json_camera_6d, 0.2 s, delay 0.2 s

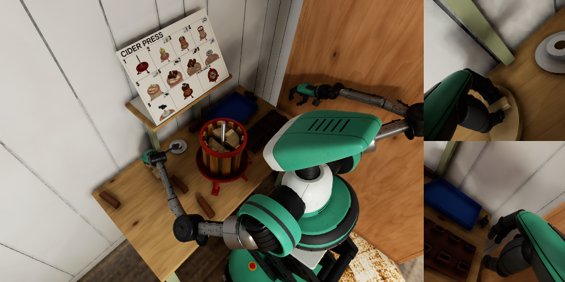R 424 -206 1338, -18 41 89, -67 -71 19, 28, tips 15 25 124, 24 68 125, 6 68 125, -10 40 66, -22 39 59. L -283 116 1338, 1 59 81, 62 63 -47, 13, tips 15 -32 124, 24 -60 125, 6 -60 126, -10 -40 60, -21 -40 55. Base. Camera 1168, -1 -60 -80
{"right": {"position": [0.424, -0.206, 1.338], "rotation": [-0.716, 0.569, -0.404, -0.674, -0.713, 0.191], "gripper": 0.028, "thumb": [0.015, 0.025, 0.124], "index": [0.024, 0.068, 0.125], "middle": [0.006, 0.068, 0.125], "ring": [-0.010, 0.040, 0.066], "little": [-0.022, 0.039, 0.059]}, "left": {"position": [-0.283, 0.116, 1.338], "rotation": [0.784, -0.505, 0.360, 0.621, 0.628, -0.470], "gripper": 0.013, "thumb": [0.015, -0.032, 0.124], "index": [0.024, -0.060, 0.125], "middle": [0.006, -0.060, 0.126], "ring": [-0.010, -0.040, 0.060], "little": [-0.021, -0.040, 0.055]}, "base": [0.000, 0.000, 0.000]}

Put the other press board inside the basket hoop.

{"right": {"position": [0.423, -0.206, 1.338], "rotation": [-0.716, 0.569, -0.404, -0.674, -0.713, 0.192], "gripper": 0.028, "thumb": [0.015, 0.025, 0.124], "index": [0.024, 0.068, 0.125], "middle": [0.006, 0.067, 0.125], "ring": [-0.010, 0.040, 0.066], "little": [-0.021, 0.039, 0.058]}, "left": {"position": [-0.281, 0.111, 1.301], "rotation": [0.748, -0.540, 0.386, 0.664, 0.598, -0.449], "gripper": 0.000, "thumb": [0.017, -0.050, 0.118], "index": [0.023, -0.053, 0.123], "middle": [0.005, -0.051, 0.122], "ring": [-0.010, -0.041, 0.057], "little": [-0.021, -0.041, 0.051]}, "base": [0.000, 0.000, 0.000]}
